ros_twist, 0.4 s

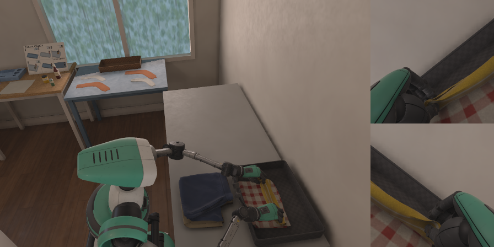R 749 -70 57, 52 7 -85, 85 9 52, 0, tips 18 46 121, 23 60 126, 3 60 125, -12 53 121, -27 55 109. L 750 130 53, 51 -2 -86, -86 5 -51, 0, tips 15 -43 122, 20 -57 125, 4 -56 125, -13 -51 122, -28 -53 109. Base. Camera 326 -696 1173, 3 78 -62, 99 -9 -6

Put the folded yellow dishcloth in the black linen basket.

right_twist: {linear: {x: -0.024, y: 0.002, z: -0.017}, angular: {x: 0.00, y: 0.13, z: 0.00}}
right_gripper: {position: 0.000}
right_thumb: {thumb_x: 0.000, thumb_y: 0.000, thumb_z: 0.000}
right_index: {index_x: 0.000, index_y: 0.000, index_z: 0.000}
right_middle: {middle_x: 0.000, middle_y: 0.000, middle_z: 0.000}
right_ring: {ring_x: 0.000, ring_y: 0.000, ring_z: 0.000}
right_little: {little_x: 0.000, little_y: 0.000, little_z: 0.000}
left_twist: {linear: {x: -0.027, y: 0.002, z: -0.016}, angular: {x: 0.02, y: 0.13, z: 0.00}}
left_gripper: {position: 0.000}
left_thumb: {thumb_x: 0.000, thumb_y: 0.000, thumb_z: 0.000}
left_index: {index_x: 0.000, index_y: 0.000, index_z: 0.000}
left_middle: {middle_x: 0.000, middle_y: 0.000, middle_z: 0.000}
left_ring: {ring_x: 0.000, ring_y: 0.000, ring_z: 0.000}
left_little: {little_x: 0.000, little_y: 0.000, little_z: 0.000}
cmd_vel: {linear: {x: 0.000, y: 0.000}, angular: {z: 0.000}}
